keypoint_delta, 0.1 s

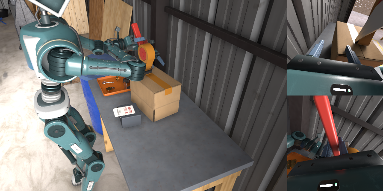R -17 439 1227, 84 0 53, 43 -59 -68, 22. L 85 613 1251, 47 29 -83, -87 0 -49, 70. Base. Camera 1609, 0 56 83, 100 1 0

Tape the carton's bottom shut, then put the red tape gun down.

R483508529510492484490516515 L500507500499505502499504502 B500500500
